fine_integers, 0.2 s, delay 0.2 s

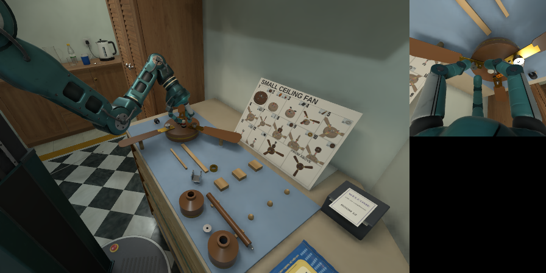R 388 360 146, 19 16 -97, -68 73 -1, 31, tips 0 -24 153, 21 12 153, -21 12 153. Base. Camera 441 -378 566, 3 81 -58, 100 -6 -2
38831,35970,14552,-10653,26970,1213,3094,0,-2371,15295,2059,1189,15273,-2064,1192,15258,0,0,0

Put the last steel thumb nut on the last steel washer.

38526,35582,14759,-10730,26812,1259,3126,0,-2369,15299,2096,1195,15285,-2077,1241,15270,-2,-3,2
